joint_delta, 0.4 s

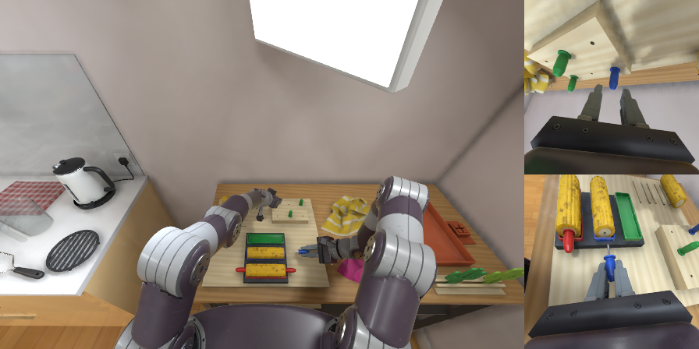R joints 27 56 19 110 -95 -47 148, 383 -171 70, 22 71 -67, 95 0 31, 16. L joints -19 44 70 17 63 13 -75, 632 -60 103, 57 -41 -71, 59 81 0, 34. Torso joints 831. Base. Camera 25 0 851, 72 1 -69, 1 -100 0

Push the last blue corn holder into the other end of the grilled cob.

R500500500501500500499484 L496609428462499497505500 B500500500
